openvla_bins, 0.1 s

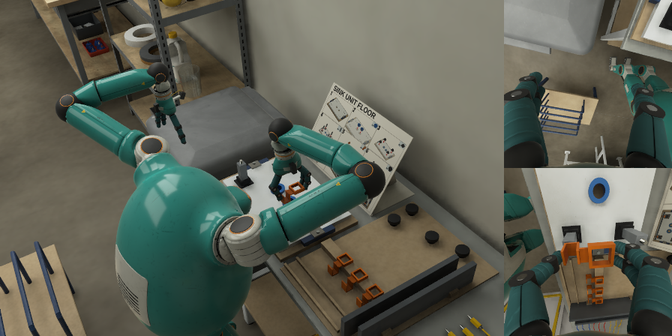R 122 68 1642, 17 74 65, 86 -43 26, 69, tips 0 -44 146, 12 42 147, -12 42 147. L -286 -131 1896, 9 76 64, 63 45 -63, 126, tips 0 75 145, 12 -74 147, -12 -74 147. Base. Camera 2158, -9 -76 -64

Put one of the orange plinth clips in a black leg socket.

114 118 142 128 128 128 109 128 128 128 128 128 128 128 128 128 128 128 128 128 128 128 255 128 128 128 128 128 128 128 128 128 128 128 128
